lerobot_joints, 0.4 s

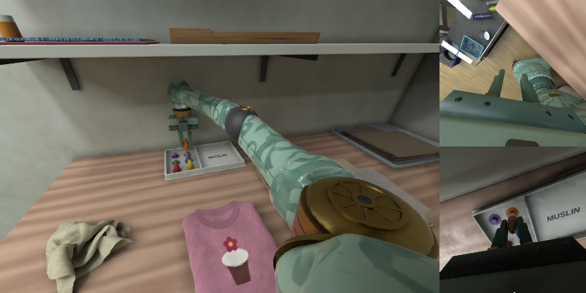R joints 102 51 -74 41 119 -120 82, 612 -547 62, 0 0 -100, -78 -62 0, 21. L joints 101 50 -64 131 157 -140 116, 402 199 134, 0 0 -100, -34 -94 0, 34. Torso joints 189. Base. Head -60 31. Camera 181 -78 424, 43 -74 -52, -87 -50 0
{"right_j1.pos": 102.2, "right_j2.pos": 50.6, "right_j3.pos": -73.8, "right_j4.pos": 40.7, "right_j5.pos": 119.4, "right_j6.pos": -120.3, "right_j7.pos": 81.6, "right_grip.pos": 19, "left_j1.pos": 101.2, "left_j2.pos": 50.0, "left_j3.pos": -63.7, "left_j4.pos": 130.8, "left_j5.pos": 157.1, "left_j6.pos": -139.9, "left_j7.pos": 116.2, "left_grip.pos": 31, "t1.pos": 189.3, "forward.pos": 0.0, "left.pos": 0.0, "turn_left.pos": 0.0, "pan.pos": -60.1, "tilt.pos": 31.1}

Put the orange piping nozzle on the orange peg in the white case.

{"right_j1.pos": 98.4, "right_j2.pos": 50.6, "right_j3.pos": -73.2, "right_j4.pos": 40.7, "right_j5.pos": 116.8, "right_j6.pos": -115.1, "right_j7.pos": 78.6, "right_grip.pos": 10, "left_j1.pos": 101.3, "left_j2.pos": 50.0, "left_j3.pos": -63.7, "left_j4.pos": 130.8, "left_j5.pos": 157.0, "left_j6.pos": -139.9, "left_j7.pos": 116.2, "left_grip.pos": 31, "t1.pos": 189.3, "forward.pos": 0.0, "left.pos": 0.0, "turn_left.pos": 0.0, "pan.pos": -60.1, "tilt.pos": 31.1}
